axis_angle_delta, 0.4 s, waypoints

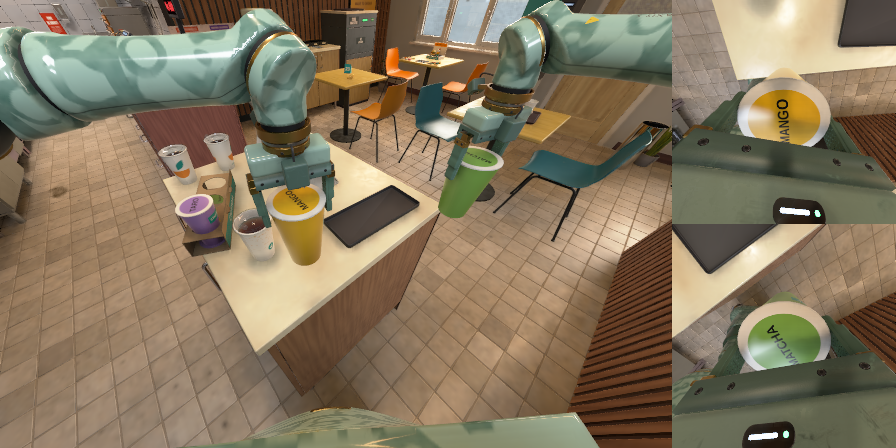R 513 -324 306, 1 0 -100, 31 -95 0, 99. L 403 40 302, 0 -1 -100, 32 -95 0, 99. Base. Camera 108 -7 564, 70 -4 -71, -6 -100 0

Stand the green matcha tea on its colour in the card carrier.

right position: -0.1 0.1 0.3; rotation: -0.76 -0.65 0.04 0.2; gripper: 9.5
left position: -0.2 0.1 0.2; rotation: -0.68 -0.05 -0.73 0.3; gripper: 9.5
base: -2.0 7.5 -2.3
